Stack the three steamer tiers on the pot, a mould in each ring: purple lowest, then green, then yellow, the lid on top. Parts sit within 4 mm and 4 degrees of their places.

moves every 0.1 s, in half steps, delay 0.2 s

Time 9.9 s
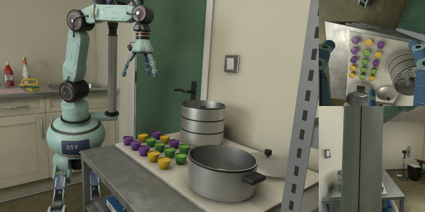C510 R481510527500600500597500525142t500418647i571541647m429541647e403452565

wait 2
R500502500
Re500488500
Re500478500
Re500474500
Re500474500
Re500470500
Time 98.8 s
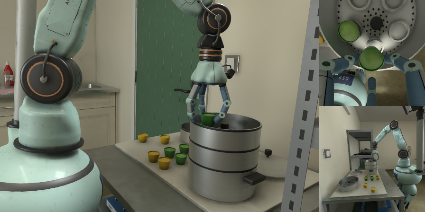C510 R532531413500600500509500400054t500467646i525517648m464521646e462419410

hold
hold
R501518502
R501536502
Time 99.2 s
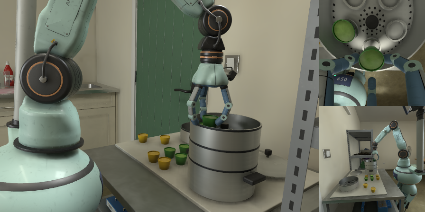C510 R532532413500600500508500400054t500467646i525517648m464521646e462419410

R501540502
R501536502
R500528500
R500518500
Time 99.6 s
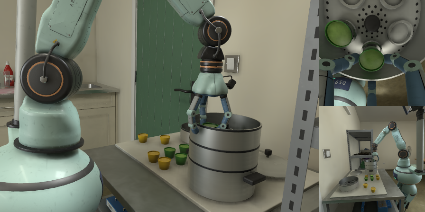C510 R533540413500600500508500400054t500467646i525517648m464521646e467420411

R500508500
hold
hold
Rt500500501i499498500
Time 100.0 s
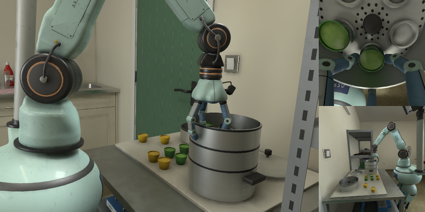C510 R533542413500600500508500400054t500467646i525517648m464521646e469421411

Rt500501500i499500500
R500496500t500498500i502501500m498501500
R500492500t500496500i504502500m496502500
R500484500t500494500i511505499
R498472501t500495500i510504499m499500500
R498454508500496500500i507502499m503498500
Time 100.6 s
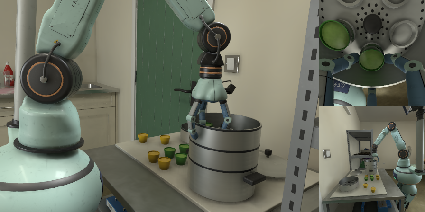C510 R533541413500600500508500400060t500464646i528518648m462522646e467421411

R496442519500490500500i502500499
R489442543500480500500t500499500
R483452566500472500500
R478468588499462503500
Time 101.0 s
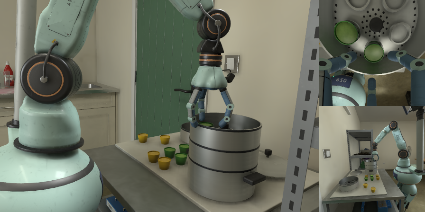C510 R532530416501600500514500401066t500460646i536521647m464521647e459418411

R472484601499454503500
R473504598501454502500
R475522590503458501500
R482548571503466501500
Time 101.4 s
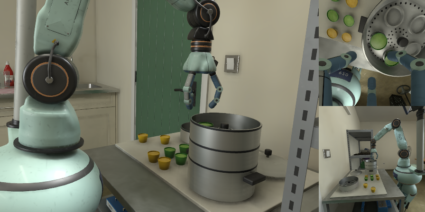C510 R526524436500600499543499410066t500459646i535521646m464520647e456417415

R485574555502476499500
R489596538500484500500
R492608529501488502500
R495612522503490501500
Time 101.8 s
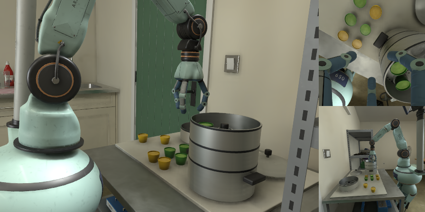C510 R522537450500600499562499422066t500459646i535521646m464520647e464421422

R494612520502490499500
R494600516502492499500
R494584513502494499500
R497562507502496499500
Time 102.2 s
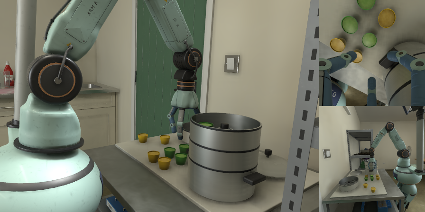C510 R521561456500600499568500427066t500459646i535521646m464520647e478430431

R499538503
R498516501
R498504501
hold
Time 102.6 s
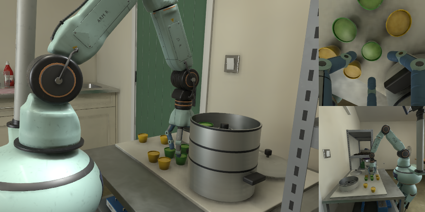C510 R521573457500600500570500429066t500459646i535521646m464520647e484435435

hold
R502516499
R502530499
R501532502
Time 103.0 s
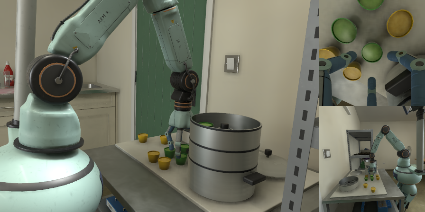C510 R521574457500600500570500429066t500459646i535521646m464520647e485436435

R500524500
R499514498
hold
R500500500
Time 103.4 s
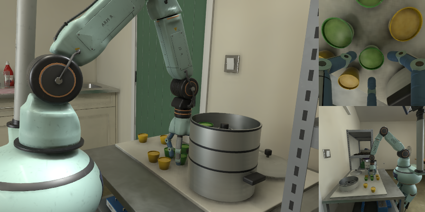C510 R521580457500600500570500429066t500459646i535521646m464520647e488439437

hold
Rt500506500i497498500
Ri498498501
hold
Rt500503500i498498501
Ri497498501
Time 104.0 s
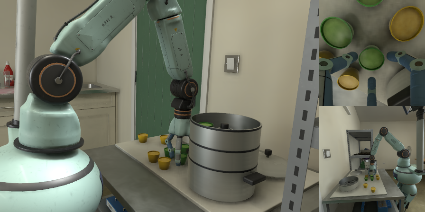C510 R521580457500600500570500429061t500464646i534519647m464520647e488439437

Ri496498500
Ri496498500
Ri496498500
Ri496498500
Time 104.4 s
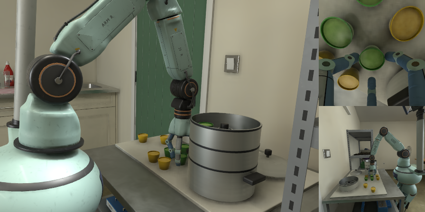C510 R521580457500600500570500429058t500466646i531517648m464520647e488439437

Ri496498500
Ri496497499
Ri496497499
hold
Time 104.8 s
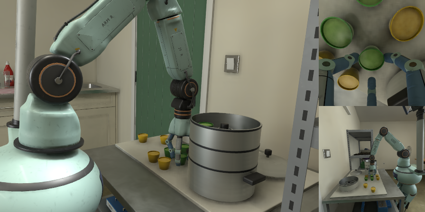C510 R521580457500600500570500429055t500466646i527516648m464520647e488439437

R500498500t500502500
R500488500t500503500
R500472500500498500500t500504500
R501448497
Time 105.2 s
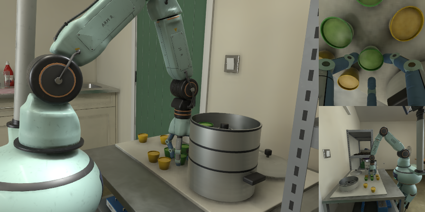C510 R521579457500600500570500429055t500465647i526516648m464520647e487439437

R504424495500498500500
R508406490500498500500
R509394487500496500500
R509390487498496501500
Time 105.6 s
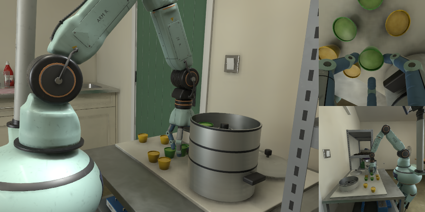C510 R521566456500600500571500430054t500466647i526516648m464520647e478430431

R510388486498496501500
R514392481498494501500
R520394475500492500500
R526412462500488500500
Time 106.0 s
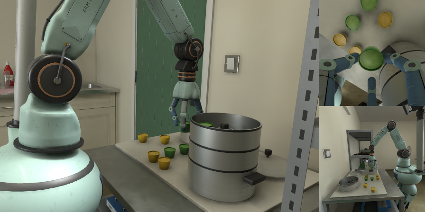C510 R523542453500600500573500432054t500466647i526516648m464520647e464421421

R535430447498482501500
R547456429498478501500
R556478417498474501500
R558498410498472501500
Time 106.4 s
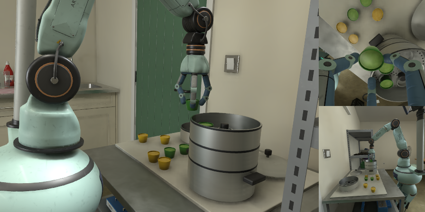C510 R530523443500600500581500441054t500466647i526516648m464520647e459418416

R559508407500470500500
R559518407500470500500
R558524410499472498500
R549532425499476498500
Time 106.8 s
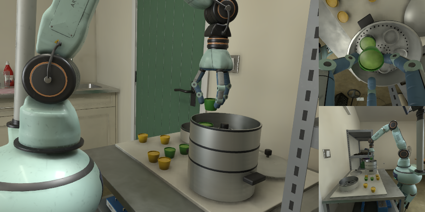C510 R543523423500600501592501460054t500466647i526516648m464520647e468421412

R539534442497482499500
R524530460497488499500
R514524477499492498500
R505512492
